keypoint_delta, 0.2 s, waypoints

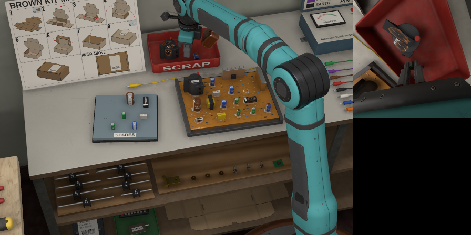R 46 1442 1477, 0 100 0, 19 0 98, 11. Camera 2287, 0 77 63, 100 -1 0

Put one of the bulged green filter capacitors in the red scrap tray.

R500517499502499512498499490
